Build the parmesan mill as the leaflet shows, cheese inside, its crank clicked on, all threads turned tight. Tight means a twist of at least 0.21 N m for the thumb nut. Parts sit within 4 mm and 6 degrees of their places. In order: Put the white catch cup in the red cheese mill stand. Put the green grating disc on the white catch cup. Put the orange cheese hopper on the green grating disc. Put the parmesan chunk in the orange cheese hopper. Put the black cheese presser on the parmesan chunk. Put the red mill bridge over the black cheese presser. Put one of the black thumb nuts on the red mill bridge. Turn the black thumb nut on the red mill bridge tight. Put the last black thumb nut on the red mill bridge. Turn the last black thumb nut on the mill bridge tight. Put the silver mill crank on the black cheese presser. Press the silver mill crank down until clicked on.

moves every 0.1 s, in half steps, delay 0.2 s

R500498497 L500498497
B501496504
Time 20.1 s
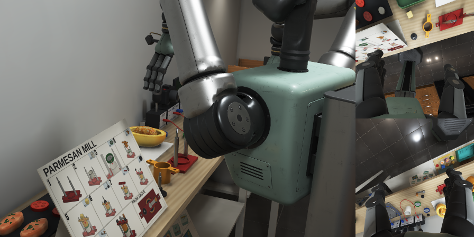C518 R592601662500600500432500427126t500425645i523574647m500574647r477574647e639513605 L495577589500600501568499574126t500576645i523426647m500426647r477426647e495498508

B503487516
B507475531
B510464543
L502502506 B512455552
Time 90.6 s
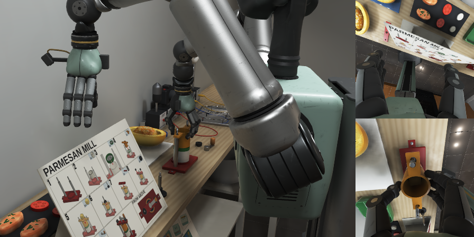C518 R509639656503600500593497463054t500465644i523529646m500537647r477529646e561526620 L447577509500600501507499600126t500576645i523426647m500426647r477426647e499498445

R503500499
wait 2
Rt500509498i500497499m500492499r500497499
Rt500501500i500499500m500500501r500499500
Rt500499500i500501500m500501500r500501500
Ri500501500
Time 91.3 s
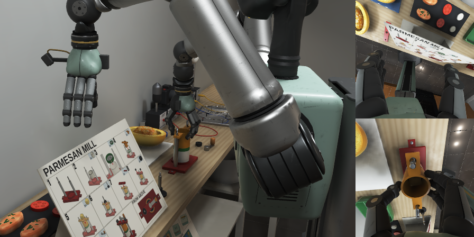C518 R509640656503600499593497463057t500464645i523529646m500538647r477530646e561527621 L447577509500600501507499600126t500576645i523426647m500426647r477426647e499498445

Rt500499500i500501500m500501500r500501500
Ri500502500m500501500r500502500
Rt500495500i500505500m500505500r500506500
Rt500491500i500512500m500508499r500514500
Rt500491500i500512500
Rt500494501i500509501m500504500
Rt500497500m500501500r500503500
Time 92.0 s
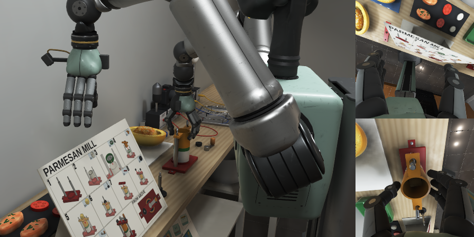C518 R509640656503600499593496463069t500458645i523537646m500544647r477539646e561527621 L447577509500600501507499600126t500576645i523426647m500426647r477426647e498498445

Rt500499500m500499500
Ri500501500m500498500
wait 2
R503474499t500503500i500497500m500497500r500496501
R502450496t500507500i500493500m500493500r500493501
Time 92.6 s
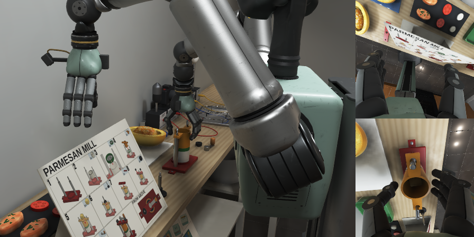C518 R509640656503600499593497463074t500454645i523544647m500545646r477544646e561527621 L447577509500600501507499600126t500576645i523426647m500426647r477426647e499498445

R500426487t500510500i500490500m500490500r500490500
R497416474t500512500i500489500m500489500r500489500
R488422450t500512500i500488500m500489500r500488500
R482434425502502501500t500512500i500488500m500488500r500488500
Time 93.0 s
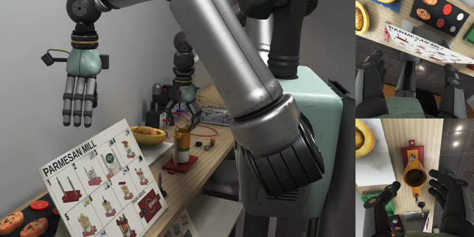C518 R509628655503600499593497463060t500460645i523537647m500538646r477537647e562521617 L447577509500600501507499600126t500576645i523426647m500426647r477426647e499498445

R478446410t500505500i500497500m500496500r500497500
R477456403499502502500t500506499i500497499m500497500r500497499
R477460399t500501500i500498500m500499500r500498500e515498496
R474458400499502502500t500504500i500495500m500495500r500495500e513510506
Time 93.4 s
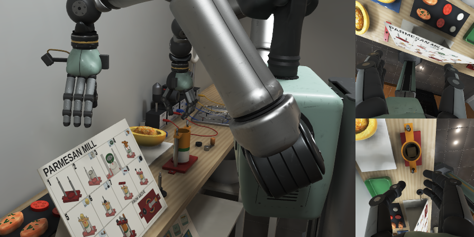C518 R504615638502600501593498462039t500471645i523527647m500527646r477527647e567513611 L447577509500600501507499600126t500576645i523426647m500426647r477426647e499498445

R474458400499504502500t500504500
R476460400i500498500m500498500r500499500
R475458398499502502500t500511497i500495499m500495499r500495499
R474464400t500501500i500499500m500500501r500499500
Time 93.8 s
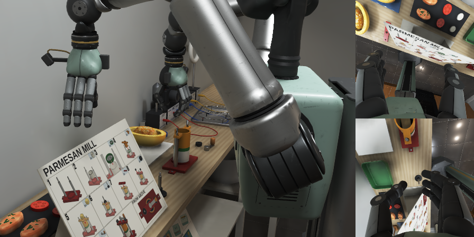C518 R498606616501600501592499460031t500475645i523523647m500524646r477522646e570513609 L447577509500600500507500600126t500576645i523426647m500426647r477426647e499498446

R479486408497502501500m500499500
R482514421497502501500
R488546450i500501500r500501500
R494568480
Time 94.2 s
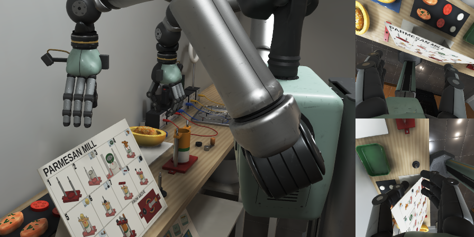C518 R492601596500600501591500459027t500478644i523521647m500522647r477521646e566510608 L447577509500600501507499600126t500576645i523426647m500426647r477426647e499498446

R500574496
R504574497499500502500
R502572496
R502572496
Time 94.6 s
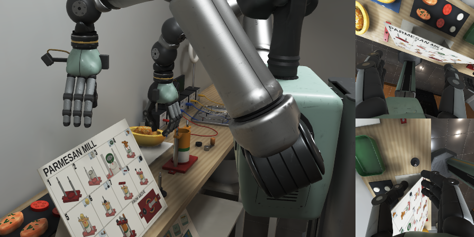C518 R491616592500600500591500459027t500477645i523522647m500522646r477522646e558514613 L447577509500600501507499600126t500576645i523426647m500426647r477426647e499498446

R502572496
R504572497e462534520
R503564499e466530515
R503550499
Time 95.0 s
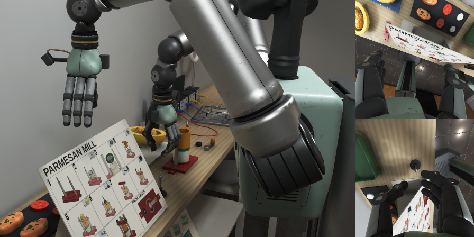C518 R491633591500600500591500459028t500476645i523522647m500522646r477522646e550522618 L447577509500600501507499600126t500576645i523426647m500426647r477426647e499498445

R504526497
R504506497
hold
hold
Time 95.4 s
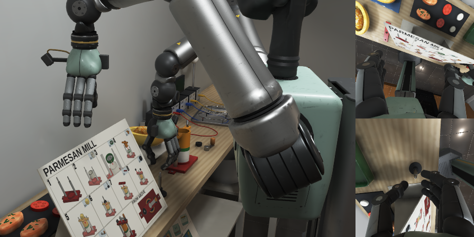C518 R491642592500600500591500459028t500476645i523522647m500522646r477522646e545528621 L447577509500600501507499600126t500576645i523426647m500426647r477426647e499498446

R501516498498500495500
R501534498495500491500
R503546499495502491500
R504548497
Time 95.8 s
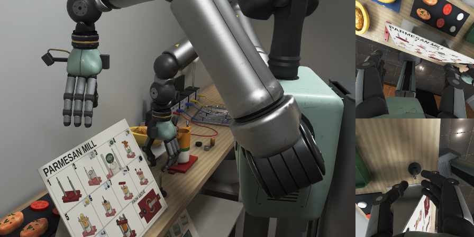C518 R491645591503600499591497459028t500476645i523522647m500522646r477522646e543528621 L448577509500600501507499600126t500576645i523426647m500426647r477426647e499498446

R504540497
R504526497
R504512497
R501502498
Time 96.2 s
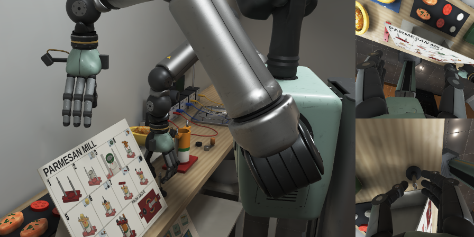C518 R491655591506600498591494459028t500476645i523522647m500522646r477522646e536534623 L447577509500600501507499600126t500576645i523426647m500426647r477426647e499498446

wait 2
Rt500501500i500498500m500499500r500499500
Rt500504500i500495500m500495500r500496500
hold
Rt500504500i500495500m500495500r500496500
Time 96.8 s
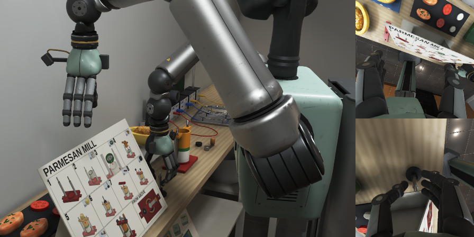C518 R491656591505600498591494459027t500477645i523522647m500522646r477522646e535535623 L447577509500600501507499600126t500576645i523426647m500426647r477426647e499498446

Rt500504500i500495500m500495500r500496500
Rt500504500i500495500m500495500r500496500
Rt500504500i500495500m500495500r500496500
Rt500504500i500496500m500496500r500496500
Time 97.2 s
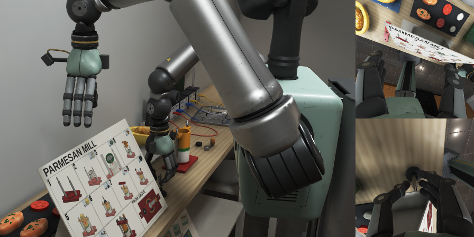C518 R491656591505600498591494459017t500481645i523516647m500516646r477517646e535535623 L447577509500600501507499600126t500576645i523426647m500426647r477426647e499498446

Rt500504500m500497500r500496500
Rt500504500r500496500
Rt500502499r500500499
Rt500504498i500498499m500497498r500499499
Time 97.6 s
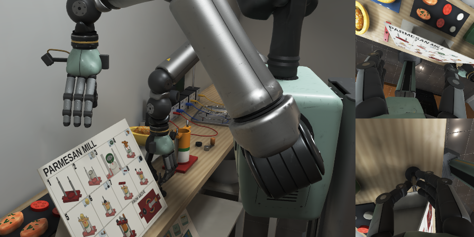C518 R491656591505600498591494459009t500485645i523511647m500512647r477512646e535535623 L447577509500600501507499600126t500576645i523426647m500426647r477426647e499498446

Rt500506497i500496499m500495498r500499499
hold
Rt500506498i500497499m500494498r500498500
hold
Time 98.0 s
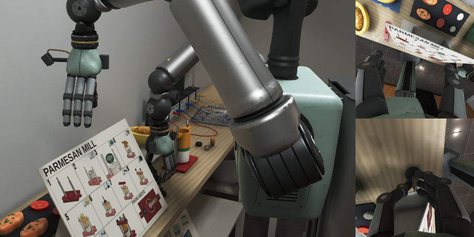C518 R491656591505600498591494459007t500487644i523509646m500512646r477511646e535535623 L447577509500600501507499600126t500576645i523426647m500426647r477426647e499498446

Rm500493498
Rr500499500
Ri500499500
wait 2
R503478499
R503454499
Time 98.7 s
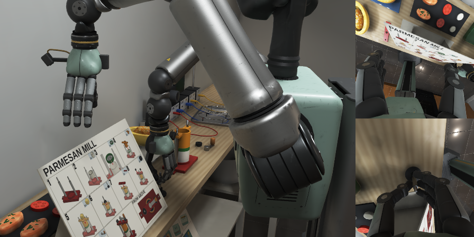C518 R491656591505600498591494459007t500487644i523506645m500512647r477508645e535535623 L447577509500600501507499600126t500576645i523426647m500426647r477426647e499498446

R501432498
R502418496i500499500m500491497r500499500
R504414497
R503414499
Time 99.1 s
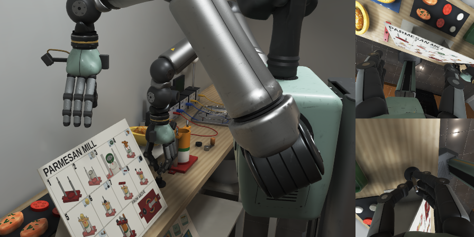C518 R491645592505600498591494459007t500488644i523506645m500512647r477508645e540531622 L447577509500600501507499600126t500576645i523426647m500426647r477426647e499498445

R501414498e534454474
R501412498500498500500e531454470
R501412498
R501412498
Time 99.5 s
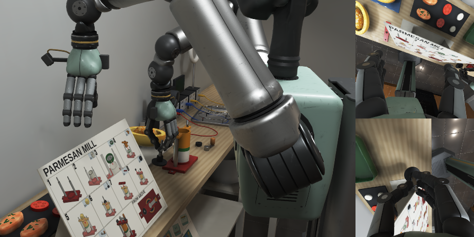C518 R491626591505600498591495458006t500488644i523505645m500512647r477508645e550521617 L447577509500600501507499600126t500576645i523426647m500426647r477426647e499498446

R503414499
R503414499501500498500
R501414498
R502414501
